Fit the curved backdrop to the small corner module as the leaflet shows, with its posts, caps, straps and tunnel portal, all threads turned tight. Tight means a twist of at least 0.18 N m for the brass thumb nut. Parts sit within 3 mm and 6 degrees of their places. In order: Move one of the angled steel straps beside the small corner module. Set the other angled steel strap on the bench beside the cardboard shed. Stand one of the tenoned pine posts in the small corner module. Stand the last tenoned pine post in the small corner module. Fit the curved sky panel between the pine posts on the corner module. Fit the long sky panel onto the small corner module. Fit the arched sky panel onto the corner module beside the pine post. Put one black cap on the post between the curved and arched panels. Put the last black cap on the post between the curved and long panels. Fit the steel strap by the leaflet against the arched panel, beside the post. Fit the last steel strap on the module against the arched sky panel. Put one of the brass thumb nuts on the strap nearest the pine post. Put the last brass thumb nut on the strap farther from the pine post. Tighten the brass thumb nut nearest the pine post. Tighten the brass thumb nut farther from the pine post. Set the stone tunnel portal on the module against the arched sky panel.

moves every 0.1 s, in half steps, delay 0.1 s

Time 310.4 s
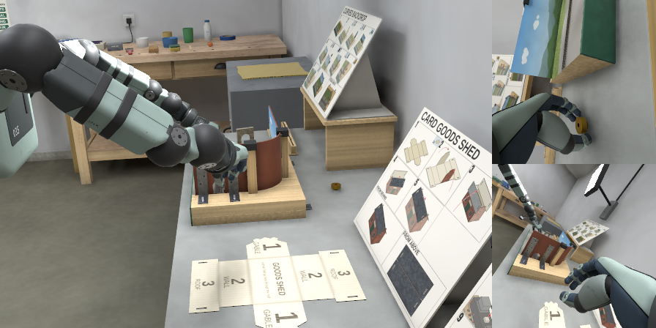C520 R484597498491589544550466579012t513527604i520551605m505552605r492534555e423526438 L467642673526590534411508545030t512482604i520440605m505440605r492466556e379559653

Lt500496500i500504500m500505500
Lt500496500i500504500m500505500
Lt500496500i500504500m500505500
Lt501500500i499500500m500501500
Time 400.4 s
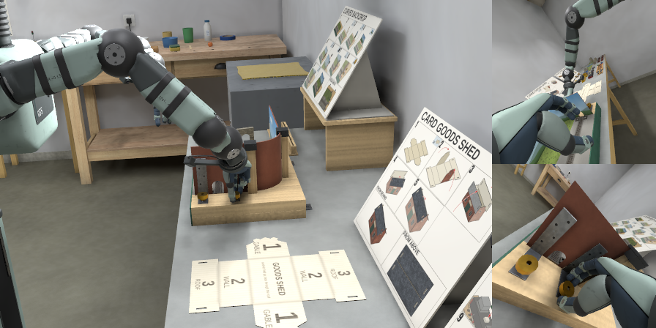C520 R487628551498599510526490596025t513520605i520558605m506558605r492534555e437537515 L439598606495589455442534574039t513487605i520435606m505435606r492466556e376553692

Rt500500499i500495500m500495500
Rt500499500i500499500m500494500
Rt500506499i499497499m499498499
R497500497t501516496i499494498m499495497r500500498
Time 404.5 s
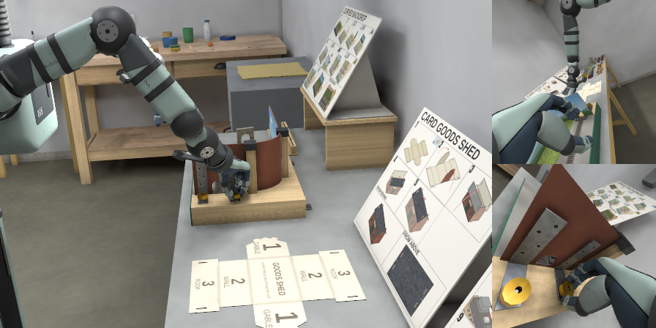C520 R487628551503599511565490575017t508523604i520554605m504552604r492536547e433527520 L439597605495589456442534574039t513487605i520435606m505435606r492466556e376553692

R494496502503504501500
R493496503501516502500
R493496503500528500500t514522493i498489497m501492497
R493496503500522500500
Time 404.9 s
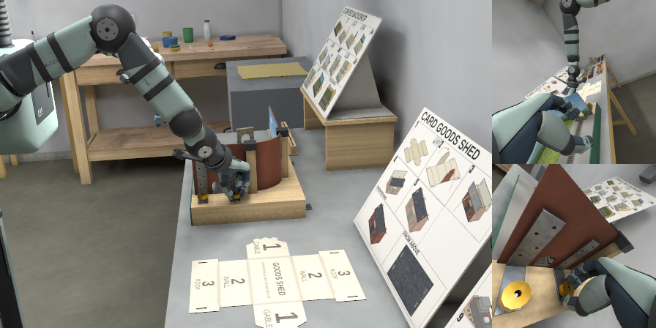C520 R487628551504599511573490568018t512523604i520554605m504553605r492536547e432525521 L439598605495589456442534574039t513487605i520435606m505435606r492466556e376553692

hold
R497498499t503520493m500489495
Rt495513495m499488494
Rt491509497i500493498m500490496
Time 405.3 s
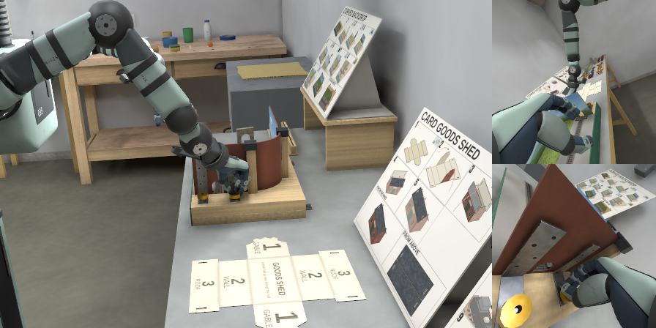C520 R487627553504599511575490565000t524539600i518548604m505551604r492536547e432525522 L439598606495589455442534574039t513487605i520435606m505435606r492466556e376553692

hold
hold
Rt492508497i499493498m500489496
Rt494508497m499488496
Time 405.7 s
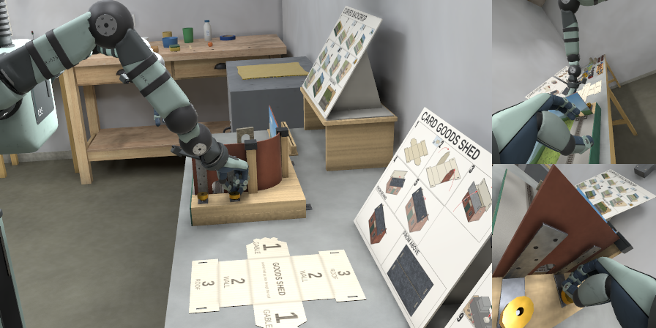C520 R486627553504599511575490565000t522539600i519547604m506552605r492536547e431525522 L439598606496589455442534574039t513487605i520435606m505435606r492466556e376553692

Rt495503499i500496499m499491497r500500501
Rt492491502i501506500m500501498r500499504
Rt491480503i501514501m500509499
Rt490477504i501515501m500511500r500497506
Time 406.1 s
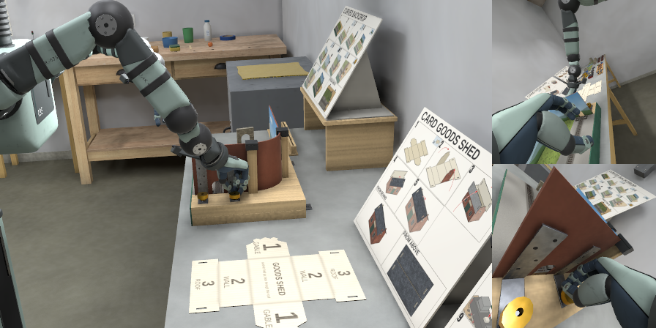C520 R486627553504599511575490565001t522538600i520551604m505553605r492535550e431525522 L439598606496589455442534574039t513487605i520435606m505435606r492466556e376553692

Rt489473504i500511501m500512500r500499505
Rt488475502m500511500r500499504
Rt494489500m500505500
Rt500500501m500500501
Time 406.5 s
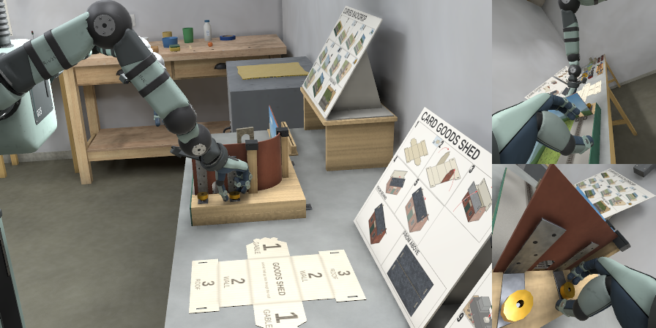C520 R486627551504599511575490565041t510510604i520562605m505566605r492534555e431525522 L439598605495589456442534574039t513487605i520435606m505435606r492466556e376553691

Rt502505500m500497500
Rt503506500m500497500
hold
Rm500499500
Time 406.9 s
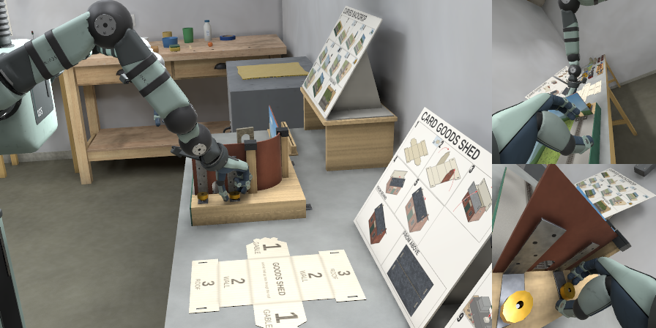C520 R486627552504599510575490565035t512515604i520562605m505563605r492533555e431525522 L439597606496589455442534574039t513487605i520435606m505435606r492466556e376553692

hold
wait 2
Rm500501500
hold
hold
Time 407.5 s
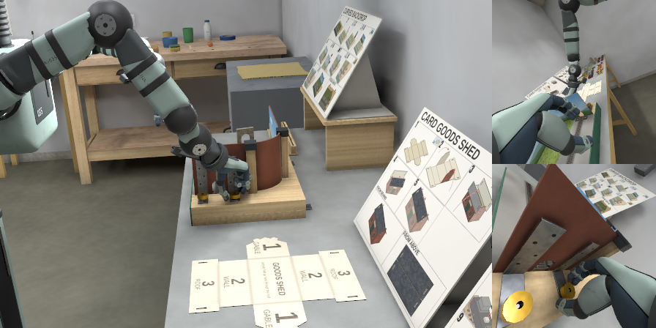C520 R486627552504599510575490565034t513516604i520562605m505563605r492533555e431525522 L439597606496589455442534574039t513487605i520435606m505435606r492466556e376553692

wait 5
R499500498
hold
R498500496
hold
hold
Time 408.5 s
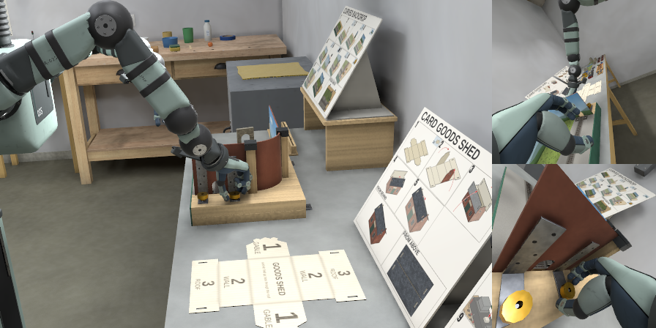C520 R486628552504599510575490565034t513516604i520562605m505563605r492533555e432525522 L439598606496589455442534574039t513487605i520435606m505435606r492466556e376553692

R497472497
R496450495500498500500
R492460490502484499500
R486482482502470499500
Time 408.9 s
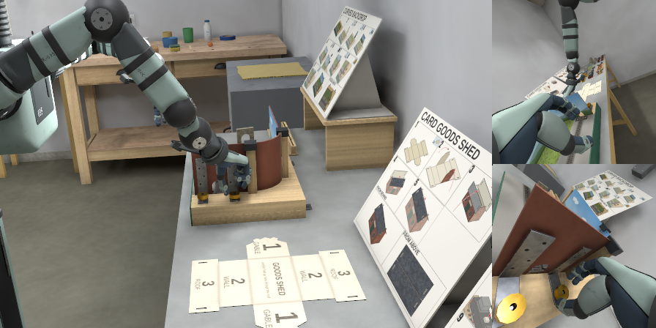C520 R486621551504599511574490567034t513516604i520562605m505563605r492533555e429520520 L439597606495589455442534574039t513487605i520435606m505435606r492466556e376553692

R484498476502464499500
R484504476502464499500
R482506477501462497500
R483504479501462497500
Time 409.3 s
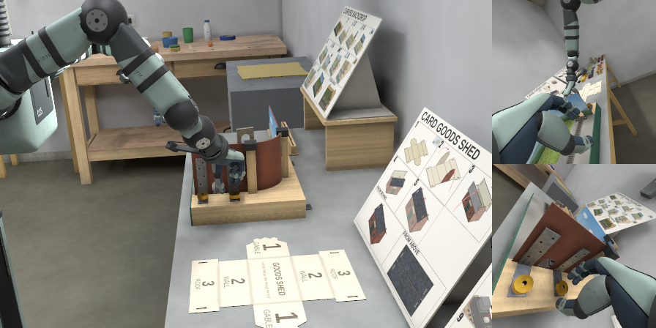C520 R483621547502599512553489584034t513516604i520562605m505563605r492533555e432524514 L439598606495589456442534574039t513487605i520435606m505435606r492466556e376553692

R483504479502462499500
R483504479502462499500
R484504476502462499500
R484506476502464499500
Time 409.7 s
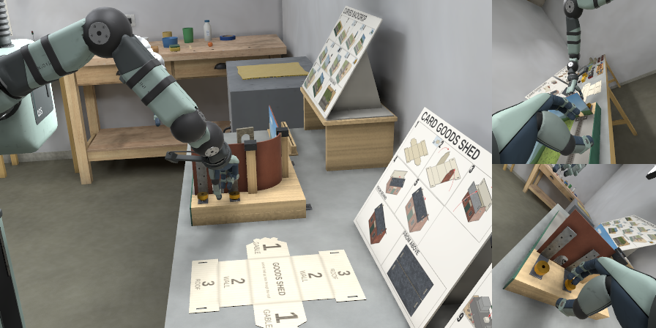C520 R479622543499599513526487596034t513516604i520562605m505563605r492533555e434530509 L439597606496589455442534574039t513487605i520435606m505435606r492466556e376553692

R483506479503464501500
R483504481503466501500
R488512486502476499500
R492520492500488500500
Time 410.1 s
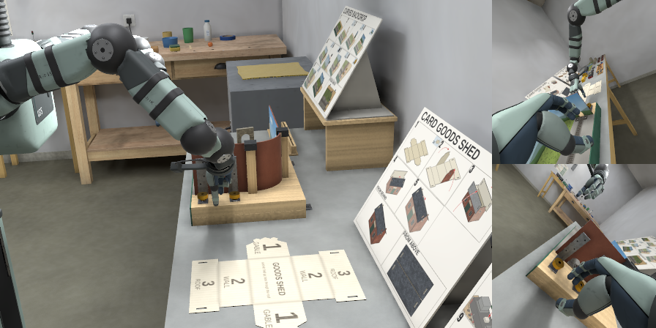C520 R476624538495599514501486599034t513516604i520562605m505563605r492533555e436536505 L439597606496589456442534574039t513487605i520435606m505435606r492466556e376553692

R494518496500494500500
R495510498
R497506499
hold
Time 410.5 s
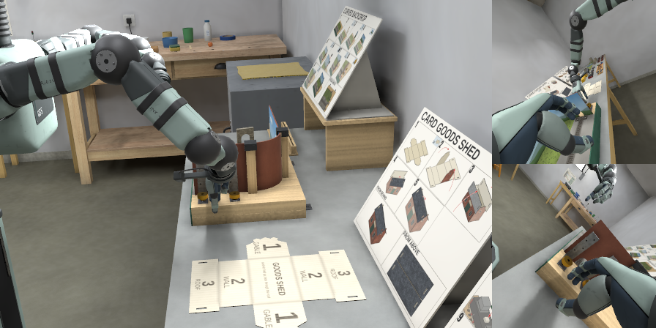C520 R476627538495599514497486599034t513516604i520562605m505563605r492533555e437539505 L439597606495589456442534574039t513487605i520435606m505435606r492466556e376553692

hold
hold
hold
R499498513500498500500
R496500528
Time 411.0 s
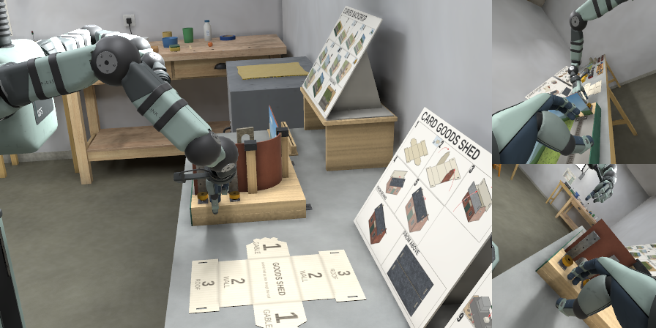C520 R476627539495599514496486599034t513516604i520562605m505563605r492533555e437539505 L439597606496589456442534574039t513487605i520435606m505435606r492466556e376553692

R481500521
R461498505
R451498496
R443500498
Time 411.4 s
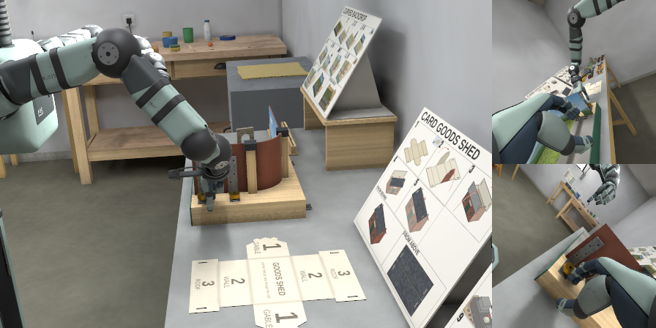C520 R470627541495599513496486599032t513516604i518558605m505563605r492533555e436535509 L439598606495589456442534574039t513487605i520435606m505435606r492466556e376553692

R444500499i502506501
R450502499
R497502482i500501500m502507502
R547500468500498500500m501502501
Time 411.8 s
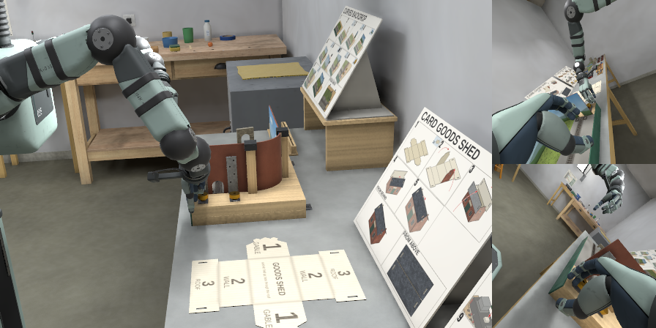C520 R463627539495599514496486599035t513516604i520563606m505563605r492533555e435532510 L438597606496589455442534574039t513487605i520435606m505435606r492466556e376553692

R568502492
R561502527m500499500
R518500527
R472496511
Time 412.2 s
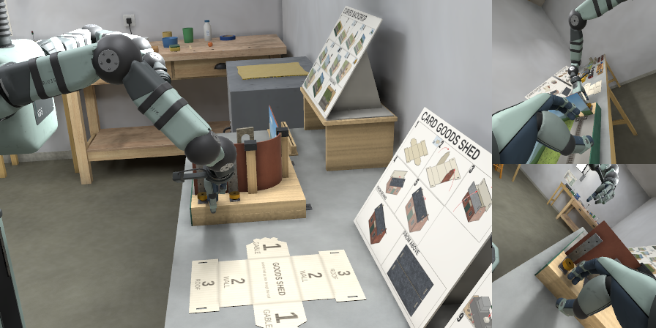C520 R475628541494599514495486599035t513516604i520563605m506563606r492533555e437539507 L439598605495589456442534574039t513487605i520435606m505435606r492466556e376553692

R450496499
R443498498
R444500499i502506501m500501500
R450502499
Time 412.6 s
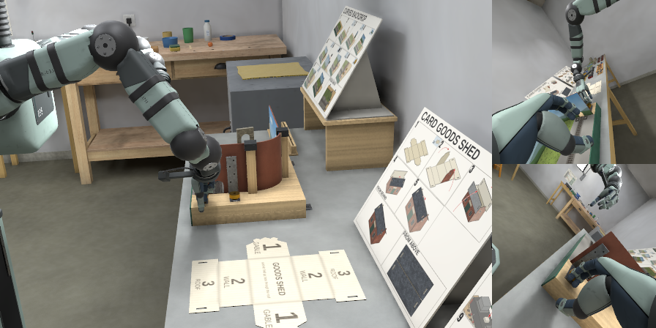C520 R465627540495599514496486599031t513516604i520562605m505557604r492533555e435532510 L439597605496590456442534574039t513487605i520435606m505435606r492466556e376553692

R497502482i501500500m501507502
R547500468i500499500m500502501
R568502492
R561502527m500499500
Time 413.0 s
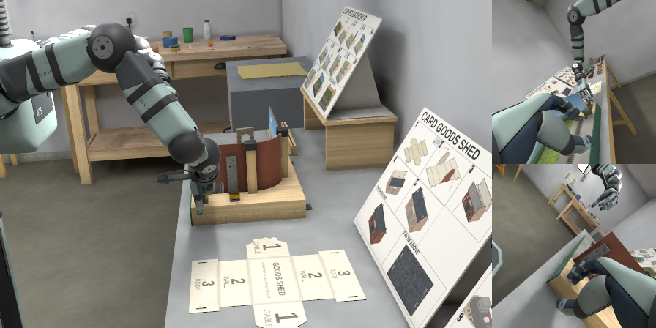C520 R471628538494599514495486599035t513516604i520563605m505563606r492533555e436537506 L439597606496589455442534574039t513487605i520435606m505435606r492466556e376553692

R518500527
R472496511
R450494499
R443498498
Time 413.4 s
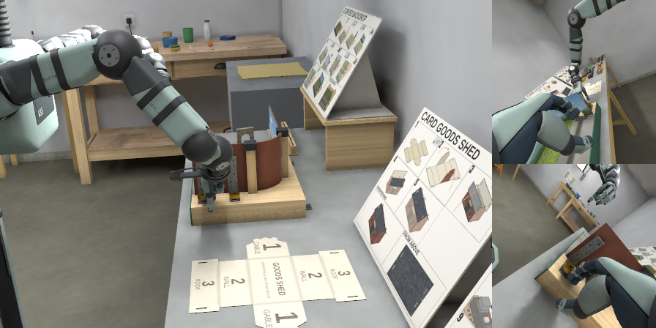C520 R470628541495599514496486599031t513516604i519558605m505562606r492533555e436535509 L439598606495589455442534574039t513487605i520435606m505435606r492466556e376553692

R444500499i501506501
R449502497m501506501
R497502482i500501500m501508502
R547500468m500503500
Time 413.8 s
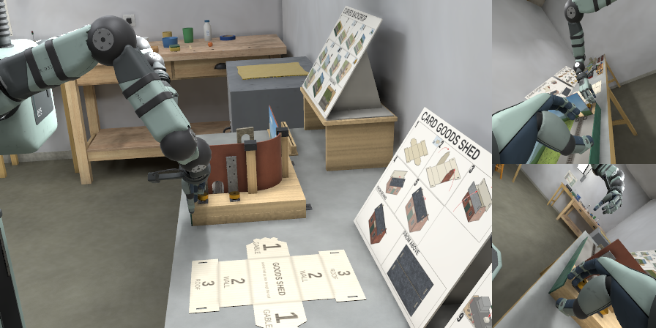C520 R464628539495599514496486599034t513516604i520563606m505562605r492533555e435532509 L439597606496589455442534574039t513487605i520435606m505435606r492466556e376553692

R566502492m500501500
R561502527m500499500
R518500527
R472496511
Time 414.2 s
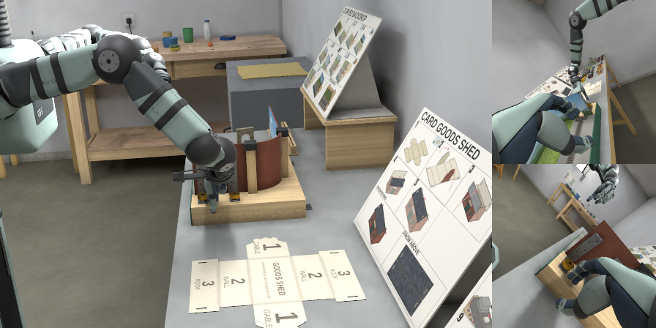C520 R475628541494599514495486599035t513516604i520563606m505563605r492533555e437539507 L439598605495589456442534574039t513487605i520435606m505435606r492466556e376553692

R448496500
R443498498
R444500499i502506501
R450502499m501506501
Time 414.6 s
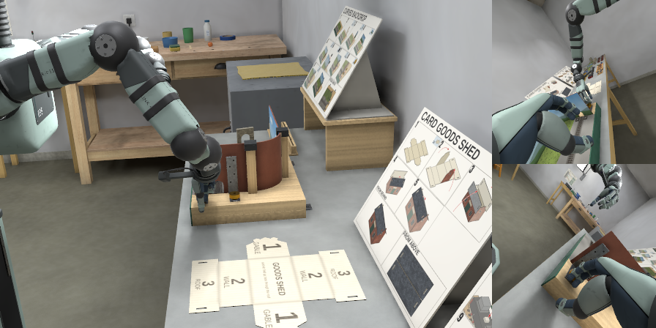C520 R465628540495599514496486599031t513516604i520562605m504557604r492533555e435532510 L439597605495590456442534574039t513487605i520435606m505435606r492466556e376553692

R497502482i500501500m501507502
R547502468m500502500
R568502492i500499500
R560500525
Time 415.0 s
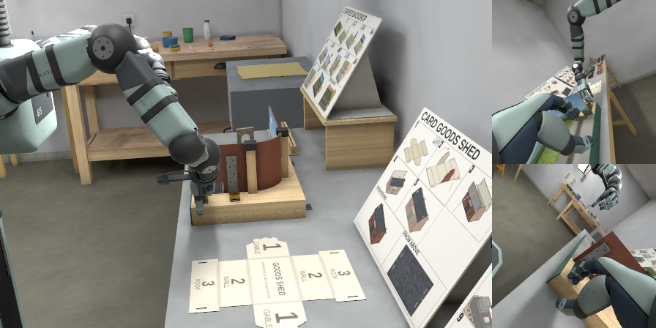C520 R471628538494599514495486599035t513516604i520563606m505563605r492533555e436537506 L439597606496589456442534574039t513487605i520435606m505435606r492466556e376553692

R518498527
R470498512
R448496500
R443498498
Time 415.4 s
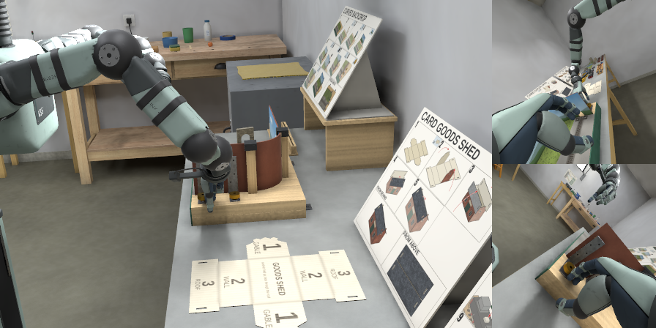C520 R470628541495599514496486599032t513516604i519558605m505562605r492533555e436535509 L439598606495589455442534574039t513487605i520435606m505435606r492466556e376553692

R444500499i501506500
R452502498m501506502
R497502482i500501500m502507502
R547502468m501502501
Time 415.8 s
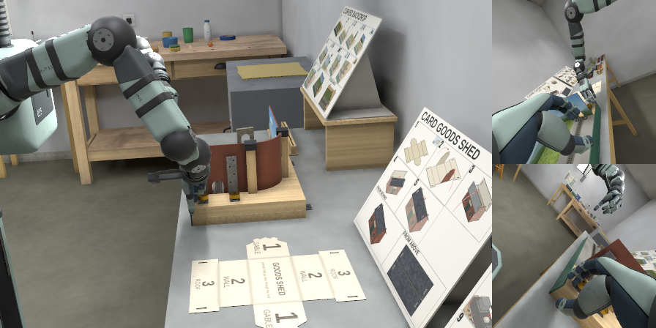C520 R462628540495599514496486599034t513516604i520563605m505562605r492534555e435531511 L439597606496589456442534574039t513487605i520435606m505435606r492466556e376553692

R568502492i500499500
R561500527m500499500
R518498527
R470498510
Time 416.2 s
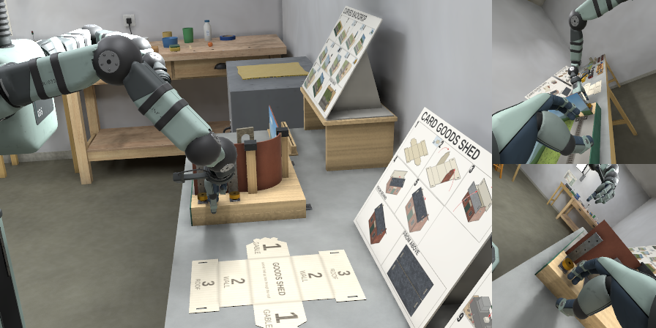C520 R475629541494599514495486599034t513516604i520562605m506563606r492534555e437539507 L439598605495589456442534574039t513487605i520435606m505435606r492466556e376553692

R450496499
R443498498
R444500499i501505501e495480524
R452502498
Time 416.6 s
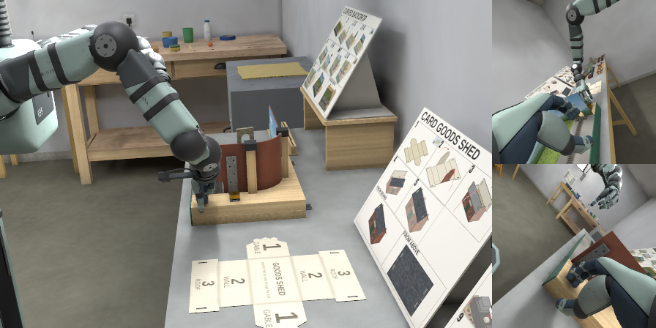C520 R464628540495599514496486599031t513516604i520562605m505557604r492533555e435532511 L439597605496590456442534574039t513487605i520435606m505435606r492466556e376553692

R499502483i500501500m501507502
R546500466m500502500
R557502475
R545502494m500499500
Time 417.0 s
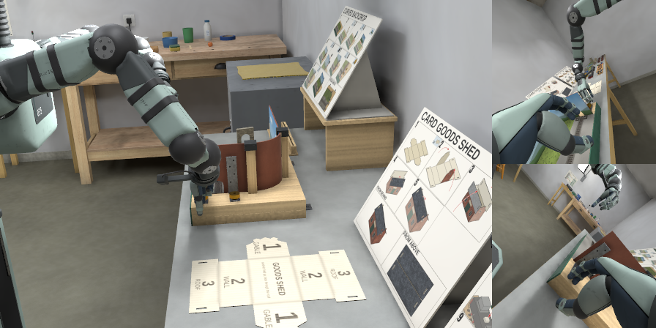C520 R470628536494599514495486599035t513516604i520563605m505563605r492534555e436537507 L439598606496589455442534574039t513487605i520435606m505435606r492466556e376553692

R528498506
R516496508
R507498506
R503500501
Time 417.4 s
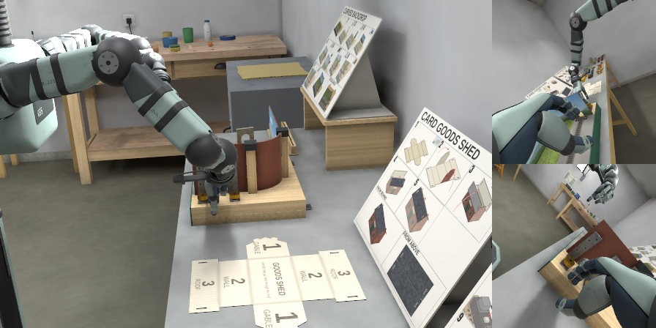C520 R475628538495599514495486599034t513516604i520563605m506563606r492533555e437540506 L439597606496589455442534574039t513487605i520435606m505435606r492466556e376553692

hold
hold
hold
hold
R500496515
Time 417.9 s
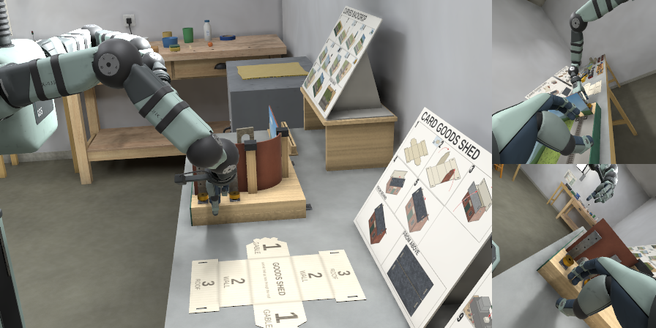C520 R476628537495599514496486599034t513516604i520563605m506563606r492533555e437541505 L439597606495589456442534574039t513487605i520435606m505435606r492466556e376553692

R498496527
R480498519499502498500
R461498505
R452498498500500500500
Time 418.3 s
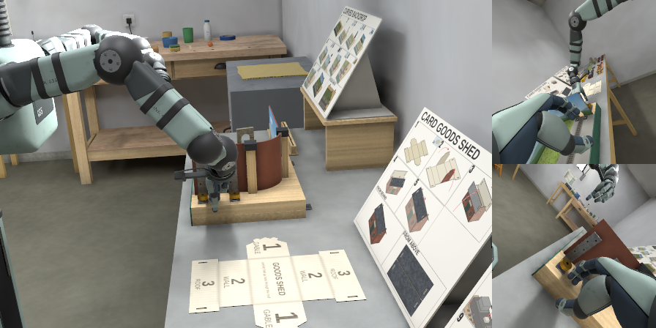C520 R474628541495599513496486599034t513516604i520562605m506563606r492533555e436537510 L439598606495589455442534574039t513487605i520435606m505435606r492466556e376553692

R443500498
R444500499
R452502498m501506501
R499502481m501507501
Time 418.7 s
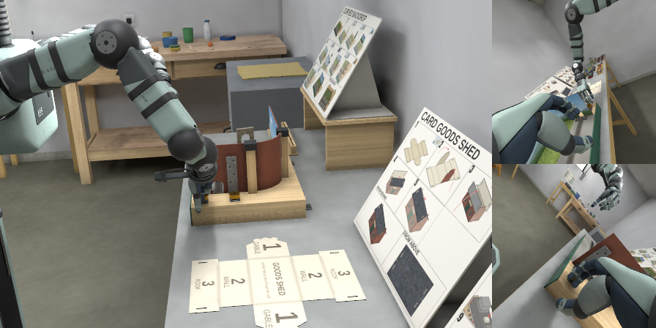C520 R463628540495599514497486599033t513516604i520563605m505560605r492533555e435531512 L439597605495590456442534574039t513487605i520435606m505435606r492466556e376553692

R547500468m500502500
R567502494
R561502527m500499500
R518498527
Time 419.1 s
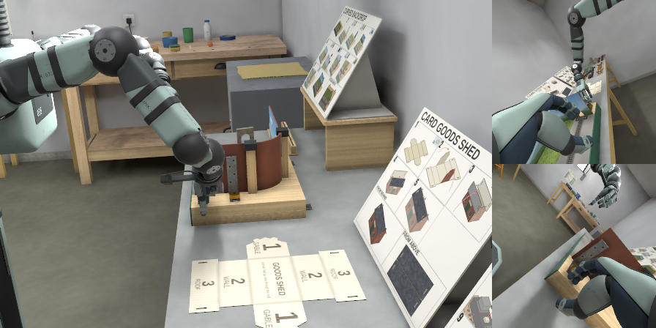C520 R473628539495599514496486599035t513516604i520563605m505563605r492533555e437539508 L439597605495589456442534574039t513487605i520435606m505435606r492466556e376553692

R472496511
R450496499
R443500498
R444500499
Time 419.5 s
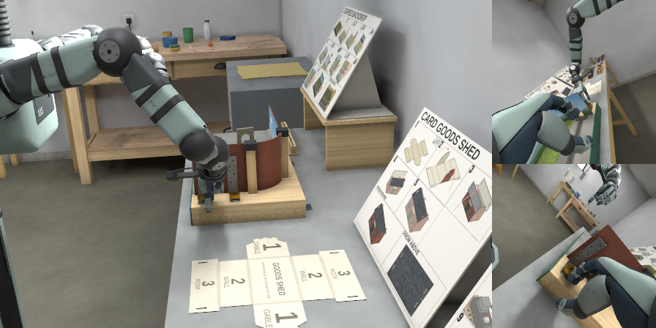C520 R469628541496599513497486599031t513516604i519559605m504560604r492533555e436534511 L439597606495589456442534574039t513487605i520435606m505435606r492466556e376553692

R449502497m501506502
R497504482m501507502
R547500468
R566500492m501500500
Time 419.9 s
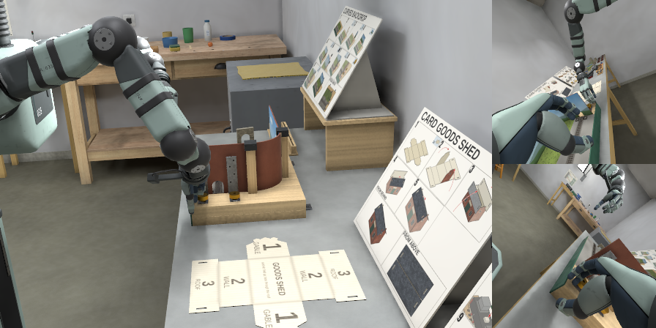C520 R465628538495599514496486599035t513516604i520563605m505563605r492534555e436535509 L439597606496589455442534574039t513487605i520435606m505435606r492466556e376553692

R561502527m500499500
R518500527
R472496511
R450496499
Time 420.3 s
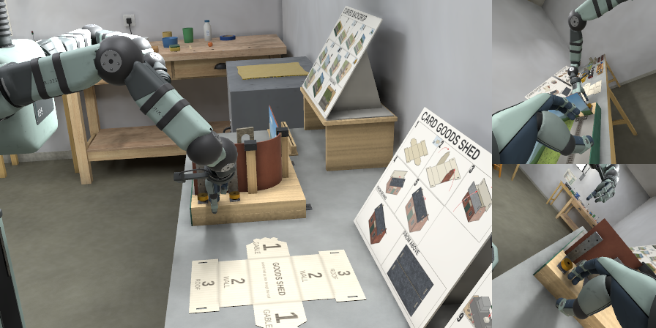C520 R474629541495599513496486599034t513516604i520563605m505563605r492534555e437537509 L439598606495589456442534574039t513487605i520435606m505435606r492466556e376553692

R443498498
R444500499
R450502499m501506501
R497504482m501507502
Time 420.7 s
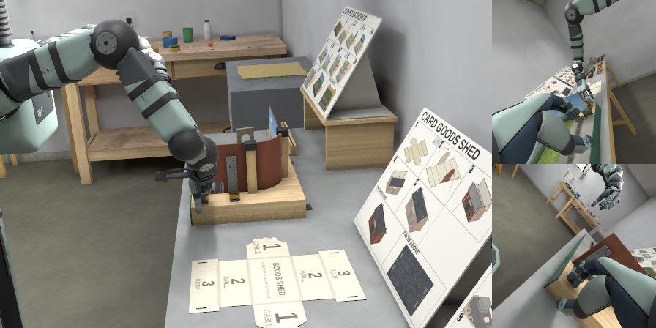C520 R463628540495599514497486599033t513516604i520563605m505559604r492533555e435532512 L439597605496590456442534574039t513487605i520435606m505435606r492466556e376553692

R547500468m500502500
R568500492
R561502527
R518500527
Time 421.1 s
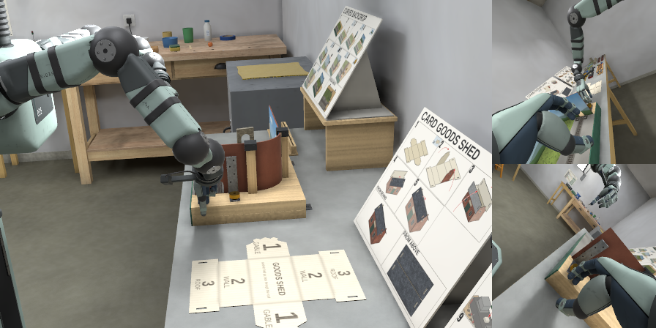C520 R473628539495599514496486599034t513516604i520563605m505563605r492533555e437539508 L439598605495589456442534574039t513487605i520435606m505435606r492466556e376553692

R471496510
R450496499
R443498498
R444500499
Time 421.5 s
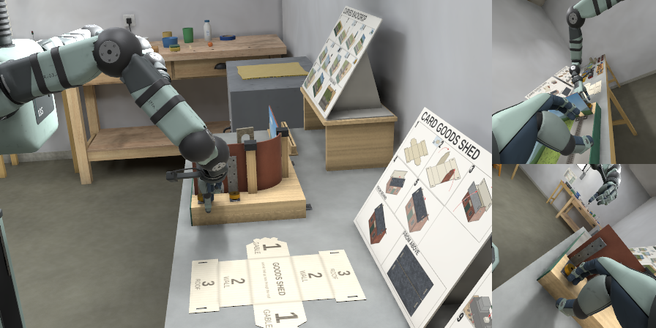C520 R469628541496599513497486599031t513516604i519559605m504560604r492534555e436534511 L439597606495589456442534574039t513487605i520435606m505435606r492466556e376553692

R450502499m501505502
R497504482m501507502
R547500468m501502501
R568500492
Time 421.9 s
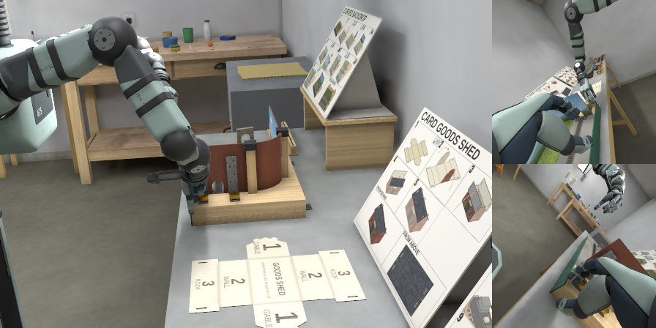C520 R465628538495599514496486599035t513516604i520563605m505563605r492534555e436535509 L439597606496589455442534574039t513487605i520435606m505435606r492466556e376553692

R564502525m500499500
R536500529
R508496514
hold
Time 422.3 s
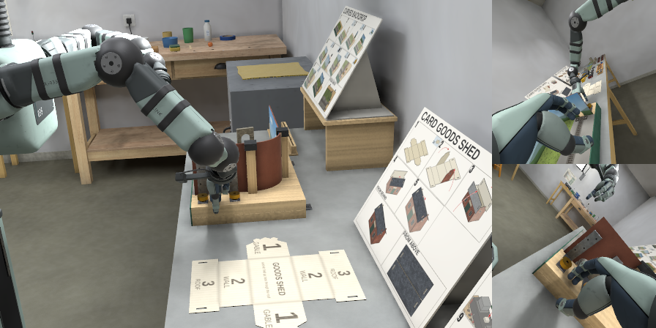C520 R476629541495599513496486599034t513516604i520563605m505563605r492534555e437540508 L439598606495589456442534574039t513487605i520435606m505435606r492466556e376553692

hold
hold
hold
R498502496
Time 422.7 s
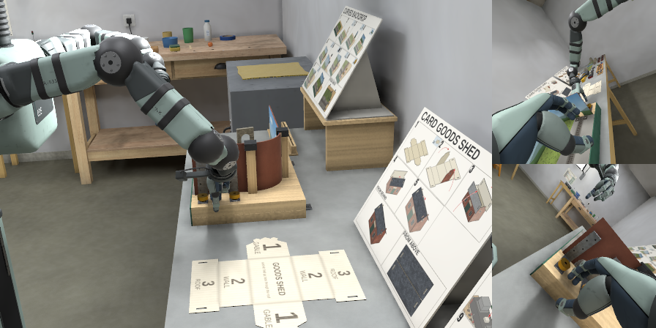C520 R476628542495599513496486599034t513516604i520563605m505563605r492534555e437540508 L439597606496589456442534574039t513487605i520435606m505435606r492466556e376553692

hold
hold
hold
hold
R480500498
